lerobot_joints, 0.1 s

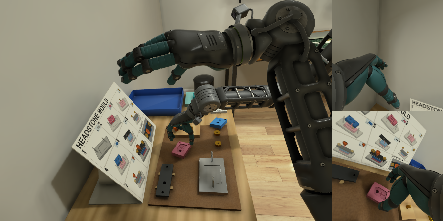R joints 10 18 -19 97 -4 -73 44, 559 -253 894, 0 0 -100, 93 -37 0, 70, tips 15 4 124, 24 89 125, 7 90 125, -10 40 66. L joints 37 5 -48 121 -41 -95 81, 558 30 1296, 81 -15 -57, -52 -64 -57, 96, tips 15 12 123, 21 -106 124, 4 -106 125, -13 -107 122. Torso joints 560. Camera 465 371 1435, 18 -83 -53, -98 -14 -13
{"right_j1.pos": 10.1, "right_j2.pos": 18.0, "right_j3.pos": -18.5, "right_j4.pos": 97.2, "right_j5.pos": -4.2, "right_j6.pos": -73.1, "right_j7.pos": 43.5, "right_grip.pos": 73, "right_thumb_x.pos": 14.9, "right_thumb_y.pos": 4.4, "right_thumb_z.pos": 124.4, "right_index_x.pos": 24.0, "right_index_y.pos": 89.2, "right_index_z.pos": 125.2, "right_middle_x.pos": 6.7, "right_middle_y.pos": 89.6, "right_middle_z.pos": 125.3, "right_ring_x.pos": -10.1, "right_ring_y.pos": 39.9, "right_ring_z.pos": 66.2, "left_j1.pos": 36.9, "left_j2.pos": 4.6, "left_j3.pos": -47.8, "left_j4.pos": 120.6, "left_j5.pos": -41.2, "left_j6.pos": -94.5, "left_j7.pos": 81.5, "left_grip.pos": 100, "left_thumb_x.pos": 15.0, "left_thumb_y.pos": 12.0, "left_thumb_z.pos": 123.1, "left_index_x.pos": 21.1, "left_index_y.pos": -105.7, "left_index_z.pos": 124.2, "left_middle_x.pos": 4.0, "left_middle_y.pos": -106.2, "left_middle_z.pos": 125.3, "left_ring_x.pos": -12.6, "left_ring_y.pos": -106.9, "left_ring_z.pos": 121.5, "t1.pos": 559.6}

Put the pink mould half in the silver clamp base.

{"right_j1.pos": 10.3, "right_j2.pos": 17.9, "right_j3.pos": -18.6, "right_j4.pos": 96.9, "right_j5.pos": -4.4, "right_j6.pos": -72.8, "right_j7.pos": 43.6, "right_grip.pos": 73, "right_thumb_x.pos": 15.0, "right_thumb_y.pos": 5.0, "right_thumb_z.pos": 124.3, "right_index_x.pos": 24.1, "right_index_y.pos": 88.5, "right_index_z.pos": 125.2, "right_middle_x.pos": 6.8, "right_middle_y.pos": 89.8, "right_middle_z.pos": 125.3, "right_ring_x.pos": -10.1, "right_ring_y.pos": 39.8, "right_ring_z.pos": 66.2, "left_j1.pos": 36.9, "left_j2.pos": 4.6, "left_j3.pos": -47.7, "left_j4.pos": 120.6, "left_j5.pos": -41.0, "left_j6.pos": -94.5, "left_j7.pos": 81.3, "left_grip.pos": 100, "left_thumb_x.pos": 15.0, "left_thumb_y.pos": 12.0, "left_thumb_z.pos": 123.1, "left_index_x.pos": 21.1, "left_index_y.pos": -105.6, "left_index_z.pos": 124.2, "left_middle_x.pos": 4.0, "left_middle_y.pos": -106.2, "left_middle_z.pos": 125.3, "left_ring_x.pos": -12.6, "left_ring_y.pos": -106.9, "left_ring_z.pos": 121.5, "t1.pos": 559.5}
